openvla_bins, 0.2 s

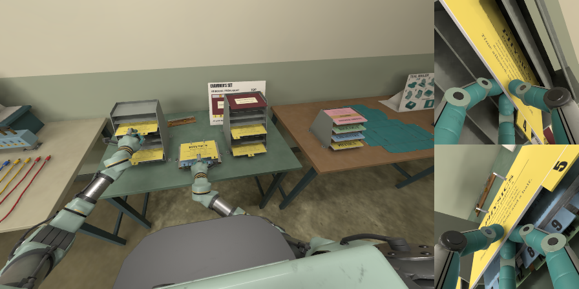R -99 77 799, -15 -49 86, 3 87 50, 4, tips 0 -12 146, 7 6 146, -7 6 146. L -424 -57 759, -16 -56 81, -4 -82 -57, 8, tips 0 11 147, 10 -6 147, -10 -6 148. Base. Head -9 47. Camera 719, 0 -68 -73

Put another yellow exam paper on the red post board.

128 128 128 128 128 128 5 128 128 128 128 128 128 128 128 128 128 128 128 129 128 128 0 128 131 128 126 129 128 130 129 128 128 128 128 128 128
